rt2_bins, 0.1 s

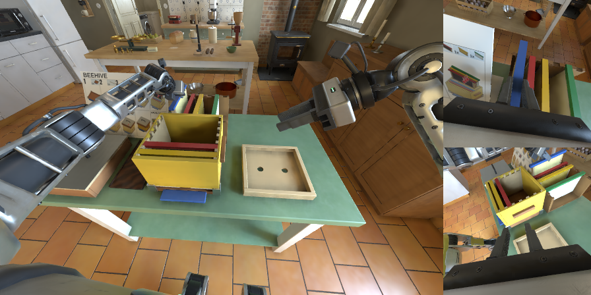R 435 -90 300, 13 75 -64, 99 -17 0, 32. L 737 314 187, 73 7 -68, 9 -100 0, 19. Base. Head 9 46. Camera 120 13 514, 69 11 -72, 15 -99 0

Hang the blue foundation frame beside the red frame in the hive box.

0 128 128 128 128 128 128 180 128 128 146 128 128 128 254 128 128 128 128 128
